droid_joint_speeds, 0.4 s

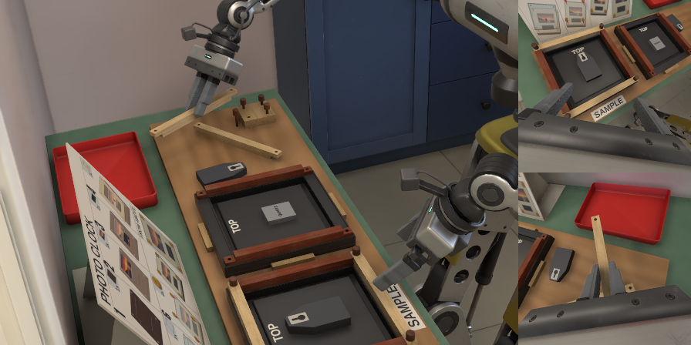R joints 95 83 -116 94 -75 31 -24, 498 -427 105, 59 26 -77, 41 -91 1, 16. L joints 10 73 -19 134 -109 56 3, 388 213 143, 45 -46 -77, -71 -71 0, 110. Torso joints 435. Base. Camera 872 1083 955, -26 -79 -55, -93 36 -8

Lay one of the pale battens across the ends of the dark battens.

[-0.19, -0.44, 0.20, -0.08, 0.39, 0.11, -0.60, 1.00, 0.00, 0.00, 0.00, 0.00, 0.00, 0.00, 0.00, 0.00, 0.000, 0.000, 0.000, 0.000]
